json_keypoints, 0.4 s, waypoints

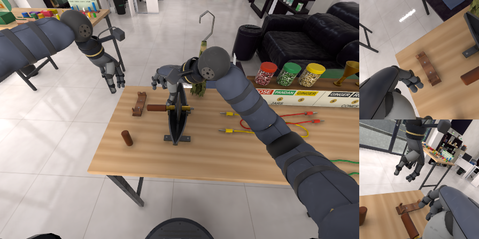R 520 68 246, 3 33 -94, 73 64 25, 42, tips 15 7 125, 15 86 125, 6 44 74, -10 40 66, -22 39 60. L 595 249 217, -38 -8 -92, -93 0 38, 53, tips 15 -12 124, 23 -81 126, 6 -81 126, -10 -40 66, -21 -39 59. Base. Camera 127 1 588, 64 1 -77, 1 -100 0
{"right": {"points": [516.4, 28.8, 359.4, 497.1, 48.5, 238.5, 542.6, 88.4, 253.8], "thumb": [15.2, 7.2, 124.7], "index": [15.1, 85.7, 125.3], "middle": [6.3, 43.6, 74.3], "ring": [-9.8, 40.2, 66.3], "little": [-21.6, 38.7, 59.6]}, "left": {"points": [640.3, 258.7, 327.5, 560.9, 248.7, 230.9, 628.8, 248.5, 203.0], "thumb": [14.9, -12.3, 124.1], "index": [23.5, -80.7, 125.7], "middle": [6.2, -80.7, 125.5], "ring": [-9.8, -39.9, 66.3], "little": [-20.9, -39.2, 59.5]}, "base": [0.0, 0.0, 0.000]}

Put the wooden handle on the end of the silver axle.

{"right": {"points": [469.3, 118.6, 352.2, 483.3, 108.1, 229.5, 511.5, 161.5, 243.8], "thumb": [15.1, 7.3, 124.7], "index": [15.1, 86.1, 125.2], "middle": [5.7, 43.5, 74.5], "ring": [-9.9, 40.0, 66.7], "little": [-21.5, 38.5, 60.1]}, "left": {"points": [640.2, 258.9, 327.3, 560.9, 248.9, 230.6, 628.7, 248.7, 202.8], "thumb": [15.1, -12.5, 124.1], "index": [23.4, -80.6, 125.8], "middle": [6.1, -80.8, 125.5], "ring": [-9.9, -40.0, 65.8], "little": [-21.0, -39.2, 59.2]}}
